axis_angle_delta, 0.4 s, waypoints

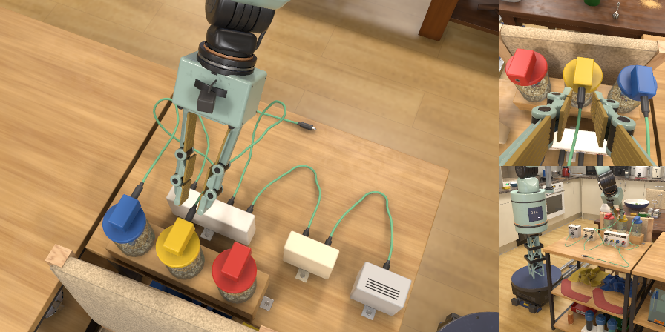R 729 389 965, -28 57 -77, 90 44 0, 31. Base. Camera 383 517 1795, 36 -26 -90, -63 -78 -3

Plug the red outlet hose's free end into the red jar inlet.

position: 2.5 -6.6 3.2; rotation: 0.10 0.06 0.99 11.4; gripper: 5.6
base: 0.0 0.0 0.0
